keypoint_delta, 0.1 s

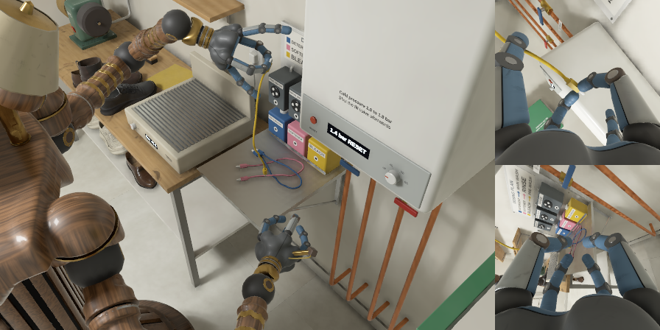R 82 1089 847, 35 25 90, -39 92 -11, 35, tips 0 -28 179, 27 0 178, 0 27 178, -27 0 178. L 35 708 1123, 91 37 -18, 19 0 98, 7, tips 0 14 163, 117 0 176, -3 -13 162, -116 0 177. Base. Camera 2115, -3 70 71, 100 4 0

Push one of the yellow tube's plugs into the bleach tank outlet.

R500500500502496500498504499i500500500m500500500r500500500 L475499471498501493501501507t500477478i499500500m503533467r500500500 B500500500
